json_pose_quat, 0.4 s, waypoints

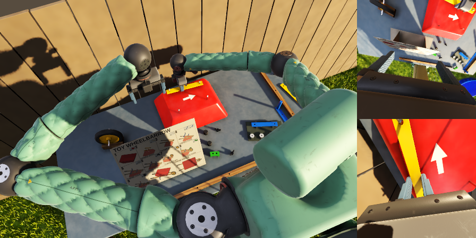R 845 43 139, 0 0 -100, -100 10 0, 25. L 592 250 507, 0 0 -100, 0 -100 0, 110. Base. Camera -5 283 1303, 49 -11 -87, -35 -93 -8
{"right": {"position": [0.845, 0.043, 0.139], "rotation": [0.001, 0.672, -0.740, 0.001], "gripper": 0.025}, "left": {"position": [0.592, 0.250, 0.507], "rotation": [0.000, 1.000, 0.000, -0.001], "gripper": 0.110}, "base": [0.000, 0.000, 0.000]}

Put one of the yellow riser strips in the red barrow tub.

{"right": {"position": [0.845, 0.044, 0.124], "rotation": [0.000, 0.672, -0.740, 0.001], "gripper": 0.000}, "left": {"position": [0.591, 0.250, 0.507]}}
